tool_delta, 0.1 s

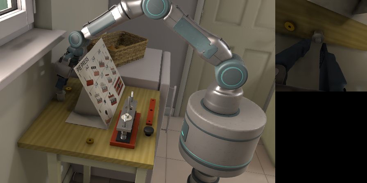R -301 623 1136, -35 93 -9, -10 -13 -99, 32. Base. Camera 710, 5 47 88, 99 -11 0

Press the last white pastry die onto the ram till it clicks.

R507498515500500500500 B500500500
